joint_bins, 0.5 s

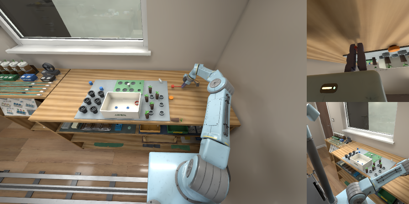R joints 25 75 41 49 -39 80 -116, 743 -54 32, -1 42 -91, -100 -1 1, 5. Torso joints 496. Base. Camera 16 187 698, 63 2 -78, 3 -100 0

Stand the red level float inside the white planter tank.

125 84 129 165 120 124 152 0 128 128 128 128
